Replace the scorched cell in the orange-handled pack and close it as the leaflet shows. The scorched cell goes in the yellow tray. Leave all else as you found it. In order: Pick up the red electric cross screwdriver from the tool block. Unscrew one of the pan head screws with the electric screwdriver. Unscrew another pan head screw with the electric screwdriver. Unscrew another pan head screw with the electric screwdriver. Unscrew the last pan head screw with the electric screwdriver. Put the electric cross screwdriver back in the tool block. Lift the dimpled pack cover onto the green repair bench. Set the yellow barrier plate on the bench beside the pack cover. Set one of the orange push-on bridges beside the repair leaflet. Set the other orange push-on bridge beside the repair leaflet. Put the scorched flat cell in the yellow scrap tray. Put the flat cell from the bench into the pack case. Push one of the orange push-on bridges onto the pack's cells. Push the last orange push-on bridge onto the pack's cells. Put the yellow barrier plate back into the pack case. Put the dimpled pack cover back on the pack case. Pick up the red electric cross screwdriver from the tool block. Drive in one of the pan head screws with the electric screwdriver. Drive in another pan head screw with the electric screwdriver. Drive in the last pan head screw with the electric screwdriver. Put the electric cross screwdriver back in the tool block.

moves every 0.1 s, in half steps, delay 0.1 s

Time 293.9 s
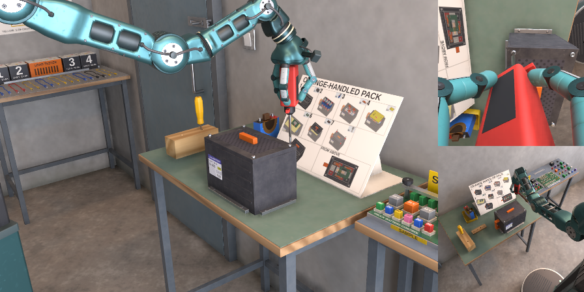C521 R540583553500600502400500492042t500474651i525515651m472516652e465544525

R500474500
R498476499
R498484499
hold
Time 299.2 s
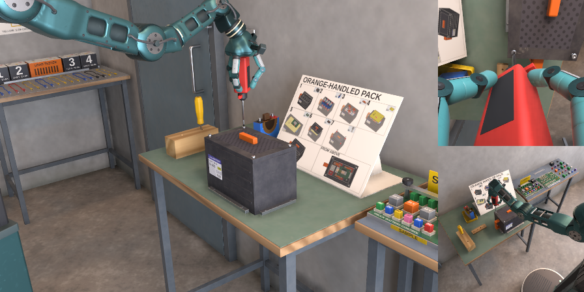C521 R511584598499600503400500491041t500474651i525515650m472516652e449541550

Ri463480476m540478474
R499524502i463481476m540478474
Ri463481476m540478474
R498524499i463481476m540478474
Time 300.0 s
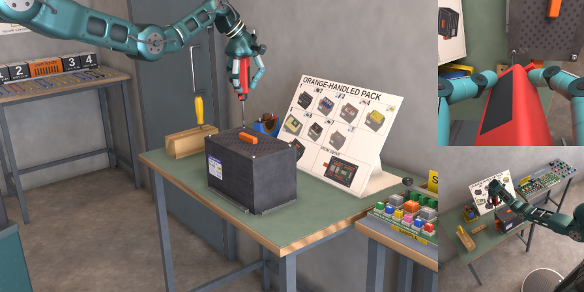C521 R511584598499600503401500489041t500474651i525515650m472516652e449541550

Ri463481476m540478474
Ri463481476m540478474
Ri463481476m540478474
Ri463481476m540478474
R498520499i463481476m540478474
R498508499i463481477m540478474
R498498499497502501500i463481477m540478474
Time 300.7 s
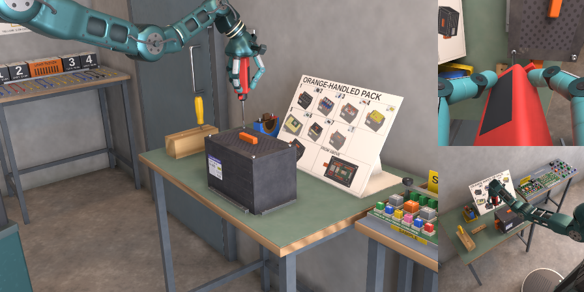C521 R511584599499600503401499489041t500474651i525514650m472516652e449541549

R500494500497496501500i463481476m540478473
R498494499500492500500i463481476m540478474
R498492499500488500500i463481475m540478473
R498490499500488500500i463481475m540478473
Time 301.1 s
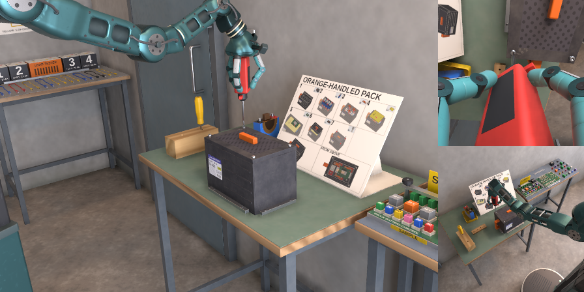C521 R511584599498600502401499485041t500474651i525515651m472516652e449542549

R500484500500492500500i463481475m540478473
R500480500i463481476m540478474
R500474500i463481476m540478474
R499476497i463481475m540478473
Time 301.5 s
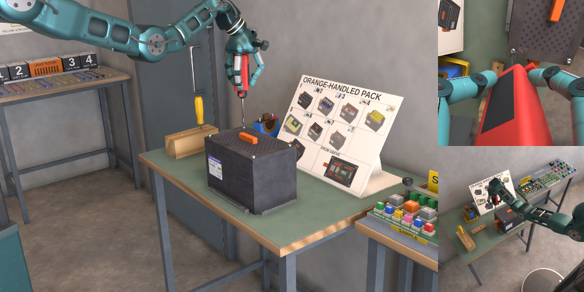C521 R511581599498600502402499479041t500474651i525515651m472516652e450541549

R499482497i463481475m540478473
Ri463481475m540478473
R500496500i463481476m540479474
Ri463481476m540479474
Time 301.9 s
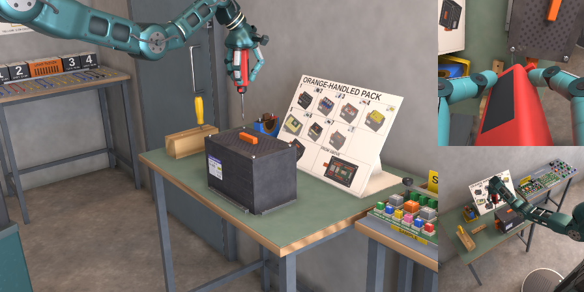C521 R511578599498600502402499479041t500474651i525515651m472516652e450540549

Ri463481475m540479473
R495498496i463481475m540479473
R476498485500502500500i463481475m540479473
R453498471500504500500t500527487i463481476m540479474
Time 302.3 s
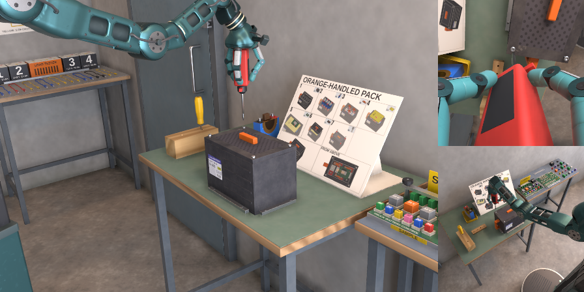C521 R511578598498600502402499479041t500474651i525515651m472516652e449542549

R430498457500508500500i463481476m540479474
R418496448500510500500i463481475m540479473
R415496445499512502500i463481475m540479473
R419498447499510502500i463481475m540479473
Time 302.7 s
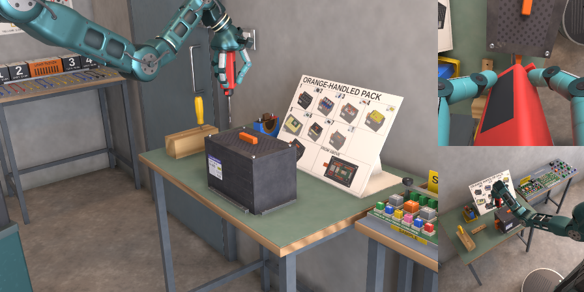C521 R497578590499600503401500485042t500474651i525515651m472516652e441558544

R438504459497508501500i463481475m540479473
R459510473497506501500i463481475m540479473
R479508486i463481475m540479473
Ri463481475m540479473
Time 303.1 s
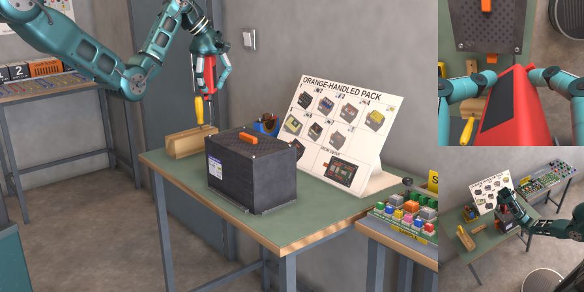C521 R485579582499600503400499491042t500474651i525515651m472516652e435565541

Ri463481475m540479473
Ri463481475m540479473
Ri463481475m540479473
R501502498i463481475m540479473
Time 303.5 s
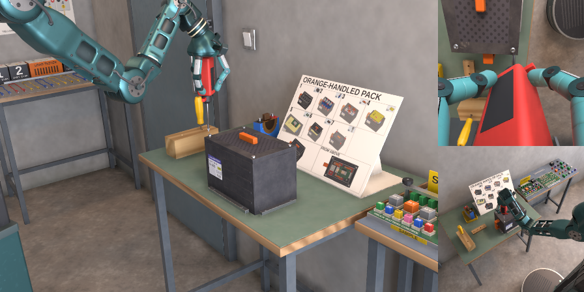C521 R485580582499600502400499491042t500474651i525515651m472516652e435565541

R501508498501500498500i463481475m540479473
R501512498i463481475m540479473
R501510498i463481475m540479473
R501508498i463481475m540479473
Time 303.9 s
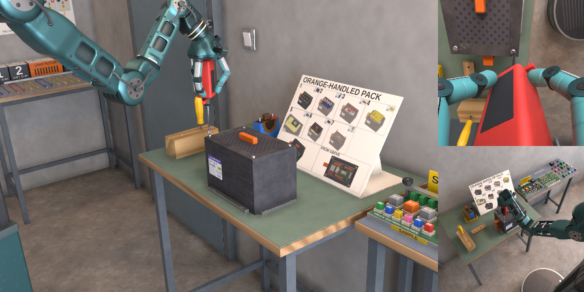C521 R485582582499600502400500490042t500474651i525515651m472516652e435566540

R500510500i463481475m540479473
R500514500i463481475m540479473
R498520499i463481475m540479473
R498522499i463481476m540479474
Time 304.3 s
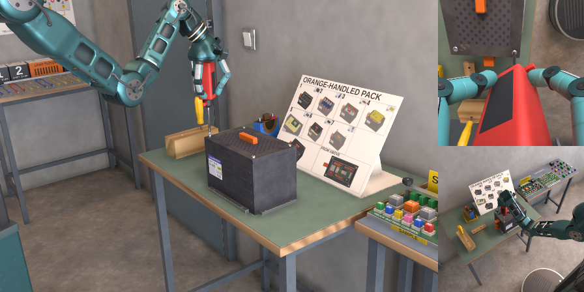C521 R485583582500600503400500491041t500474651i525514650m472516651e434567540

Ri463481476m540479473
R500520500i463481476m540479473
Ri463481476m540479473
Ri463481476m540479474
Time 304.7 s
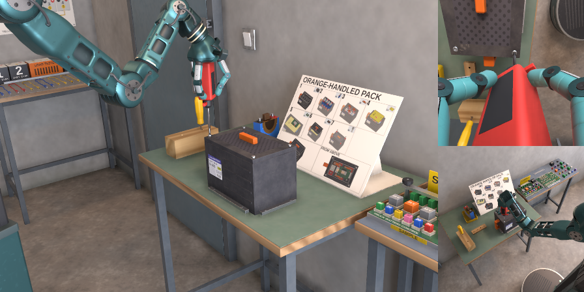C521 R485583582500600504400501491041t500474651i525514650m472516651e434567539

Ri463481476m540479474
R500520500i463481476m540479474
Ri463481476m540478474
R500520500i463481476m540478474
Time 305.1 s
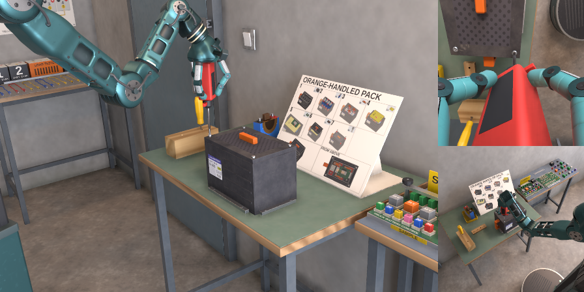C521 R485583582500600503400501491041t500474651i525514650m472516651e434567539

Ri463481476m540478474
Ri463481476m540478474
R498520499i463482476m540478474
Ri463482476m540478474
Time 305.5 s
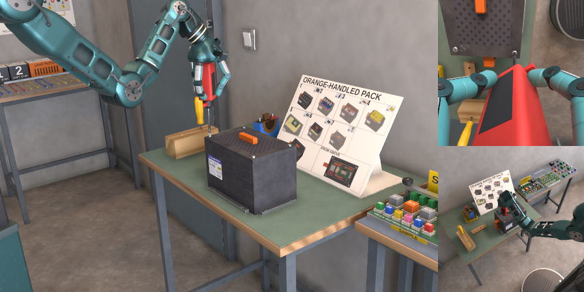C521 R485584582500600503400501491041t500474651i525514650m472516651e434567539

Ri463482476m540478474
R500520500i463482476m540478474
Ri463482476m540478474
Ri463482476m540478474
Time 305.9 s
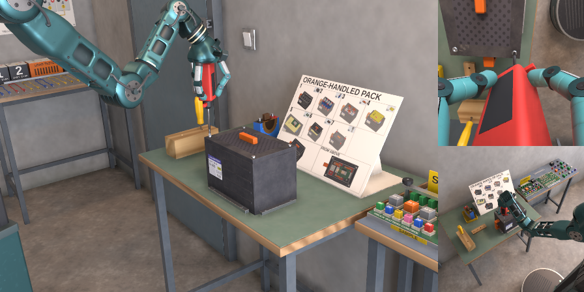C521 R485584582500600503400501491041t500474651i525514650m472516651e434567539

Ri463482476m540478474
Ri463482476m540478474
Ri463482476m540478474
R500518500i463482476m540478474
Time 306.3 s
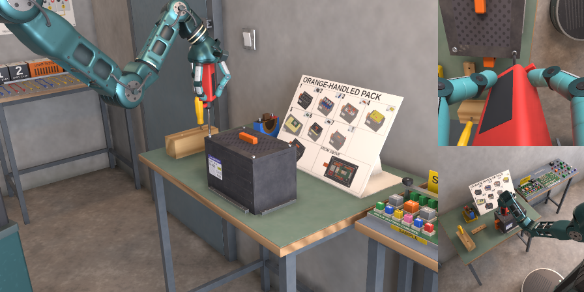C521 R485584582500600503400501491041t500474651i525514650m472516651e434567539

Ri463482476m540478474
R498518499i463482476m540478474
Ri463482476m540478474
Ri463482476m540478474
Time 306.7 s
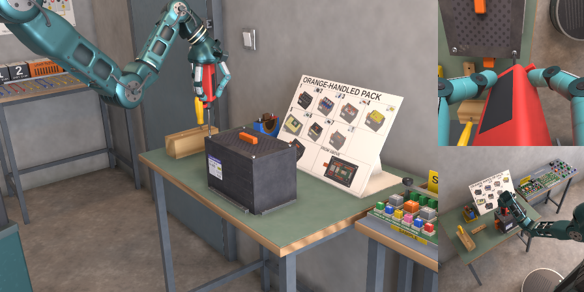C521 R485584582500600503400501491041t500474651i525514650m472516651e434567539

R500518500i463482476m540478474
Ri463482476m540478474
Ri463482476m540478474
Ri463482476m540478474
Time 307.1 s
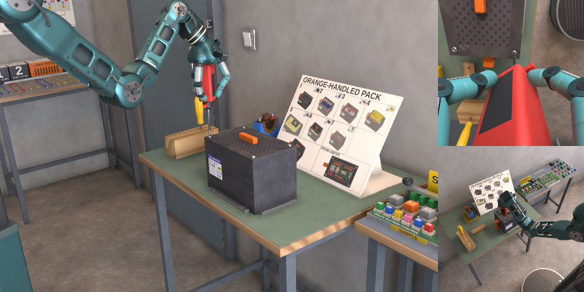C521 R485584582500600503401501490041t500474651i525514650m472516651e434567539

Ri463482476m540478474
Ri463482476m540478474
Ri463482476m540478474
Ri463482476m540478474
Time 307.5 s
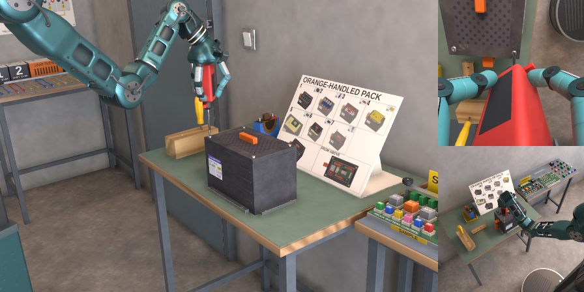C521 R485584582500600503401501489041t500474651i525514650m472516651e434568539

Ri463482476m540478474
Ri463482477m540478474
R500506500i463482477m540478474
R500496500i463482477m540478474
R500496500497498501500t500527486i463482476m540478473
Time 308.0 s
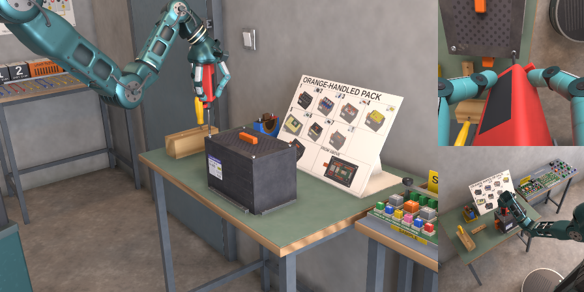C521 R485584582499600503401500488041t500474651i525514650m472516651e434567539

R500494500500492500500i463482476m540478474
R500492500500488500500i463482476m540478474
R500490500500488500500i463482476m540478474
R500484500500492500500i463482476m540478474
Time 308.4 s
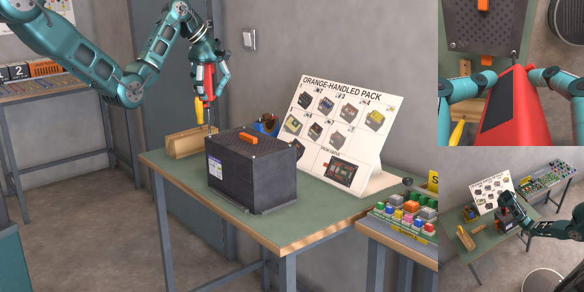C521 R485583582499600502402500480041t500474651i525514651m472516652e434567539

R500480500i463482476m540478473
R500476500i463482476m540478473
R498478499i463482476m540478474
R498484499i463482476m540478474
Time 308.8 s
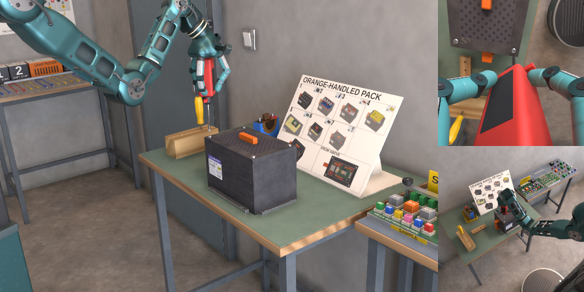C521 R485579582499600502402500479041t500474651i525514651m472516651e436565540

Ri463482476m540478474
Ri463482476m540478474
Ri463482476m540478474
Ri463482476m540478474
Ri463482476m540478474
R497486503500496500500i463482476m540478474
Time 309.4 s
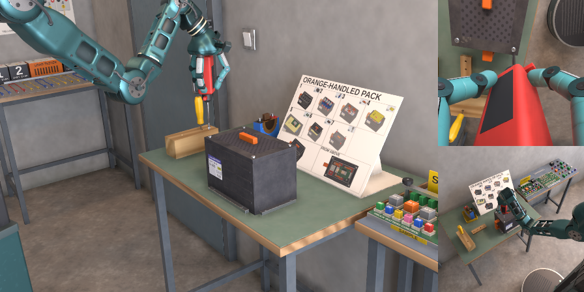C521 R485579582499600502402500479041t500474651i525514651m472516652e436565540

R492464512500492500500i462482476m540478474
R486472529500484500500i462482476m540478474
R478512545500476500500i462482476m540478474
R476554551500470500500i462482476m540478474
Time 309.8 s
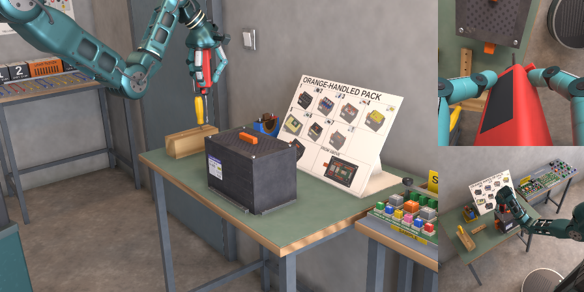C521 R483575586499600502404500471041t500474651i525514651m472516652e436563543

R483576543500468500500i462482476m540478474
R490586530501472498500i462482476m540478474
R494596517503478499500i462482476m540478474
R497598509503484499500i462482476m540478474
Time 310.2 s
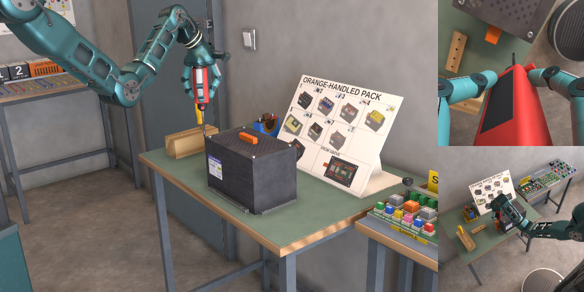C521 R480591594499600501412500452041t500474651i525514651m472516652e431567541

R499596504i462482476m540478474
R501578496500496500500i462482476m540478474
R509552486i462482476m540478474
R516524478i462482476m540478474
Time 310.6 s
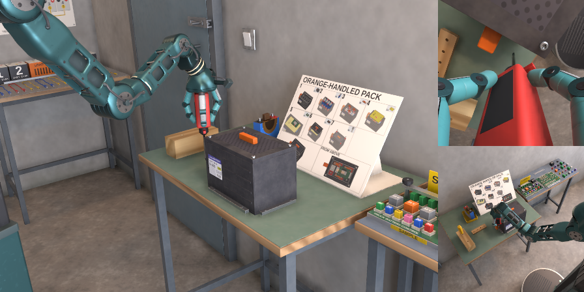C521 R480609595498600501415499447041t500474651i525514651m472516652e427573536

R515508474i462482476m540478474
R511500481503500499500i462483476m540478474
Ri462483476m540478474
Ri462483476m540478474
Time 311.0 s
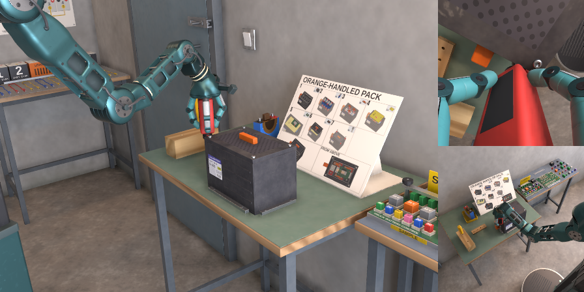C521 R483611591499600503415500447041t500474651i525514651m472516652e428575533

Ri462483476m540478474
Ri462483476m540478474
Ri462483476m540478474
R501496496i462483476m540478474
R497490503i462483476m540478474
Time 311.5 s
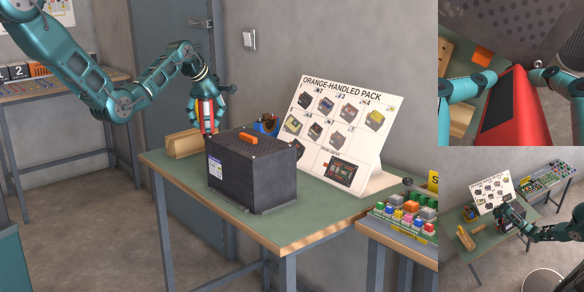C521 R483611591499600503415501447041t500474651i525514651m472516652e428575532

R488478515i462483476m540478474
R486452523i462483476m540478474
R487420519i462483476
R469416517500496500500i462483476
